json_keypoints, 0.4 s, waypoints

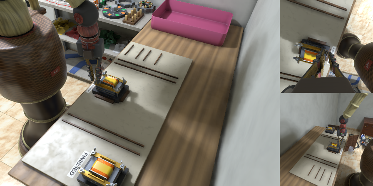R 454 -18 100, 0 0 -100, -95 -32 0, 14. Base. Camera 875 -547 692, -26 64 -72, 91 41 4
{"arm": {"points": [453.9, -17.9, 220.4, 470.1, -12.8, 100.4, 437.9, -23.9, 100.4]}, "base": [0.0, 0.0, 0.000]}

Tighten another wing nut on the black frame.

{"arm": {"points": [454.5, -18.2, 231.2, 473.5, -7.6, 111.2, 435.6, -30.0, 111.2]}}
